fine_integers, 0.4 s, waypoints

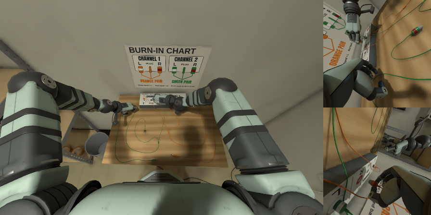R 617 24 87, 83 15 -53, -17 99 2, 4, tips 15 27 90, 15 48 92, 6 38 55, -9 35 49. L 524 203 39, 13 8 -99, -54 84 -1, 13, tips 14 -21 91, 14 -58 92, 5 -36 62, -8 -34 56. Base. Head 0 57. Camera 126 2 723, 54 0 -84, 0 -100 0
61741,2384,8745,-1667,21277,1229,357,1487,2688,9029,1528,4849,9171,555,3762,5460,-860,3514,4915,52446,20275,3854,-8517,28724,556,1343,1422,-2102,9078,1429,-5775,9201,545,-3635,6232,-828,-3377,5561,0,0,0,-11,9979

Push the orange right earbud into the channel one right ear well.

63055,2690,8323,-1756,20897,1229,0,1531,3102,8870,1624,4551,8979,554,3772,5463,-860,3514,4815,52463,20248,3851,-8513,28724,566,1339,1454,-2134,9102,1436,-5734,9209,544,-3626,6231,-828,-3372,5502,-21,20,2,-13,9978
